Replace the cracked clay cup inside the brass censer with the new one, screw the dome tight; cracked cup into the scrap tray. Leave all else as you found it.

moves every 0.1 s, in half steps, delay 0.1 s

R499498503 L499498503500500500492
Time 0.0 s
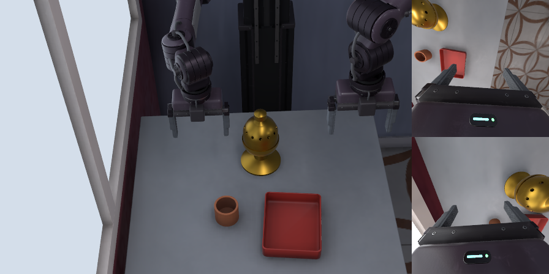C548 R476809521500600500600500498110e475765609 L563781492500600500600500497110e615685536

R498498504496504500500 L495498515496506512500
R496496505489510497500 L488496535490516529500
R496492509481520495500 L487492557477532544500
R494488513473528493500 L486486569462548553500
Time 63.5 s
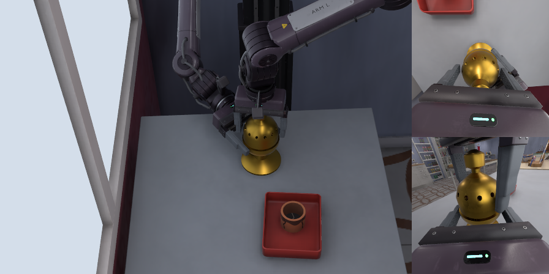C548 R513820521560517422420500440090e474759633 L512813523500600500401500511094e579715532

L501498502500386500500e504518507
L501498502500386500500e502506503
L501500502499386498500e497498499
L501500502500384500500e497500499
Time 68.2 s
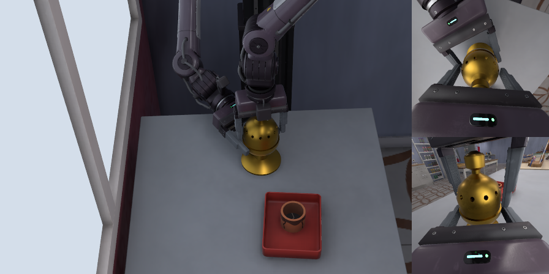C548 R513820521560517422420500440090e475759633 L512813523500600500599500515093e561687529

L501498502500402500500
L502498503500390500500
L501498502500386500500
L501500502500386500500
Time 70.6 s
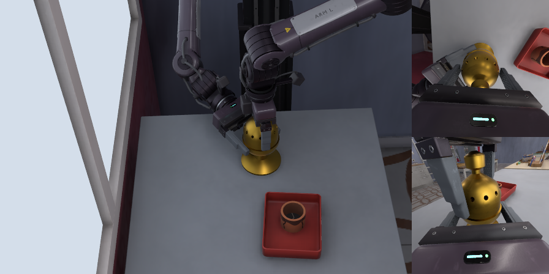C548 R513820521560517422420500440090e475759633 L512813523500600500516500401086e580719533

L501498502500514500494
L501498502500544500500
L501498502500572500500
L501498502500592500500e488468488
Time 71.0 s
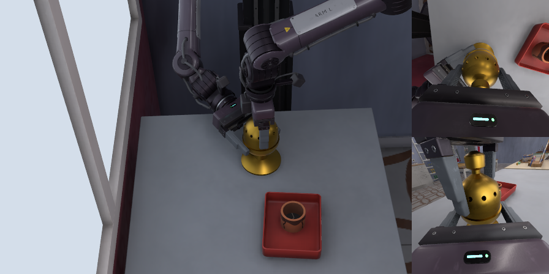C548 R513820521560517422420500440090e475759633 L512813523500600500502500400083e580718533

L501498502500602500500
L501498502500604500500
L501498502500604500500
L501498502498604501500e483462491
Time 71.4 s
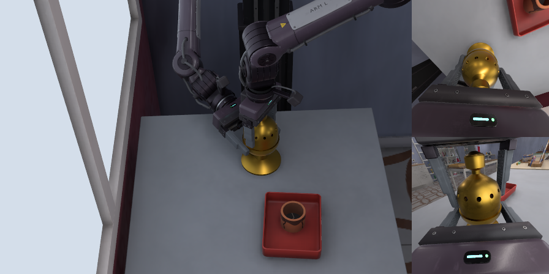C548 R513820521560517422420500440090e475759633 L512813523500600500433500425083e578711530

L501498502498604501500
L501498502498606501500
L501498502498604501500
L501498502498604501500
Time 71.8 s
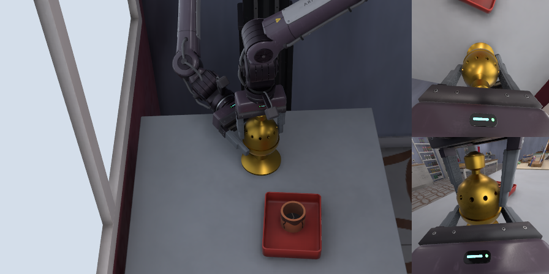C548 R513820521560517422420500440090e474759633 L512814523500600500400500496083e573704529

L501498502498604501500e473462498
L501498502500604500500
L501498502500606500500e482472501
L501498502500604500500e494488501
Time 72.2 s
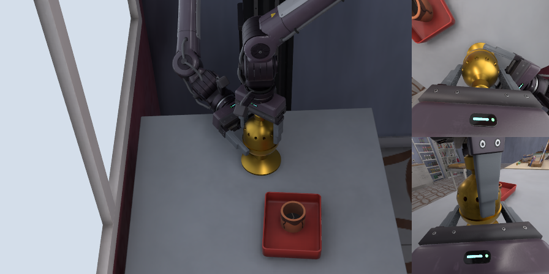C548 R513820521560517422420500440090e475759633 L512814523500600500435500576083e567694528

L503498501500604500500e498494501
L503498501500606500500e500500500
L503498501500604500500e502504499
L503498501500604500500e504504500
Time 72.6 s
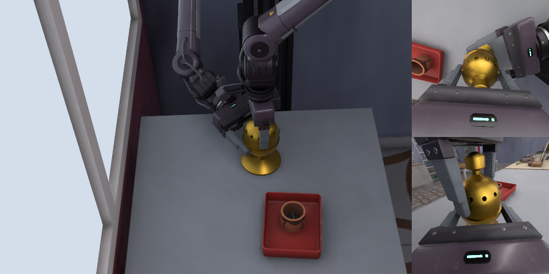C548 R513820521560517422420500440090e475759633 L512814523500600500510500600083e567694528

L503498501500604500500e500500500
L503498501500604500500e500500500
L503498501500594500500
L503498501500570500500
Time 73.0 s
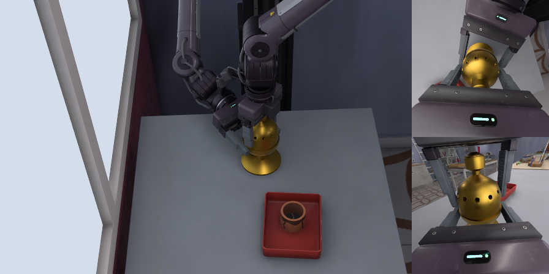C548 R513820521560517422420500440090e475759633 L512814523500600500571500570083e567694528

L501498502500544500500
L500498504500522500500
hold
L502498503500508500500
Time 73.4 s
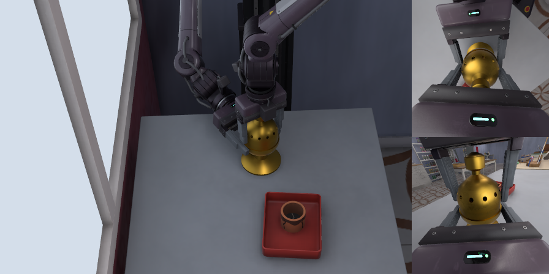C548 R513820521558517420419500441090e475759634 L512814523500600500590500543083e565691529

hold
hold
R501498502500500500500
hold
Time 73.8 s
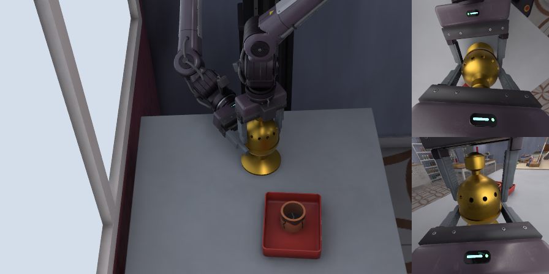C548 R513820521558517420419500441090e475759634 L512814523500600500591500542083e565691529

hold
hold
R501498502500498500521 L502496503500502500519
hold
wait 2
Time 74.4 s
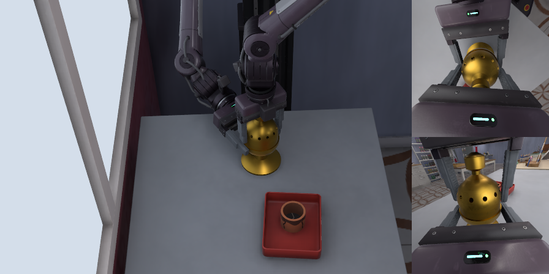C548 R513820521557517420419500442090e476758634 L512814523500600500591500541084e565691529

L501498502500502500500
hold
R500500507500498500500 L500494500
R491494520500496500500 L501476502
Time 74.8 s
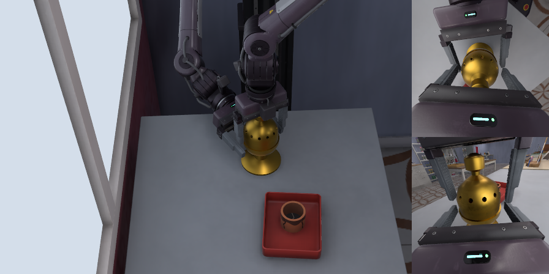C548 R513820521558517420419500441110e476759634 L512813523500600500592500540102e565691529

R478490534500496500500 L502456503
R468488547 L499432503
R460486554 L499414503
R458482558 L502408503
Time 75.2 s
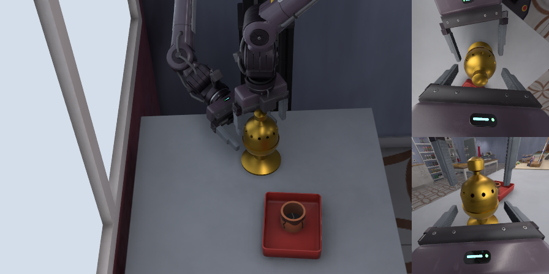C548 R509818527560517422421500439110e473757639 L512804523500600500592500540102e567684528

R460476557 L503410501
R464470552 L503414501
R467468546 L502424503
R477474535 L501446502
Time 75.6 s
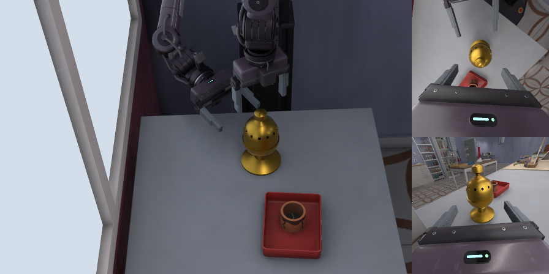C548 R498813541560517422421500439110e469749651 L512782523500600500592500540102e573668530

R486482523 L503466501
R495492510 L501482502
hold
hold
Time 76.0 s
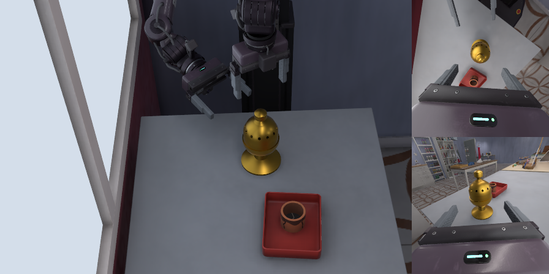C548 R495810545560517422421500439110e469747653 L512776523500600500592500540102e574666531

hold
hold
R502498503
R502500503 L504502502
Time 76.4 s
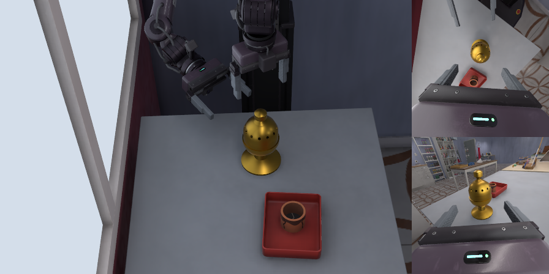C548 R495810545560517422421500439110e469747653 L512776523500600500592500540102e574666531

R502502503 L504504502
L504502502
hold
hold
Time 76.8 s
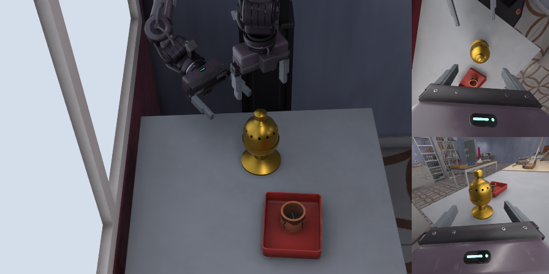C548 R495810545560517422420500439110e469747653 L512777523500600500592500540102e574666531

hold
hold
hold
hold
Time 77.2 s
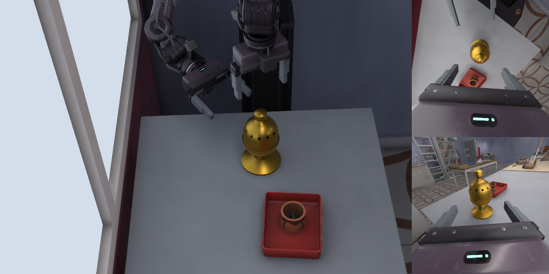C548 R495810545560517422421500439110e469747653 L512776523500600500592500540102e574666531

hold
hold
hold
hold
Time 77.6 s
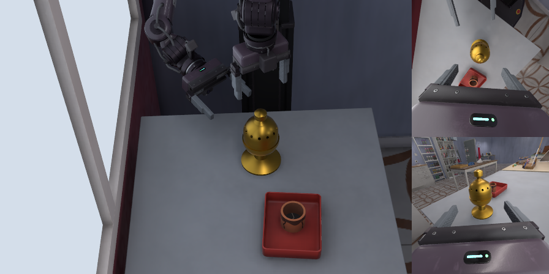C548 R495810545560517422421500439110e469747653 L512776523500600500592500540102e574666531

done
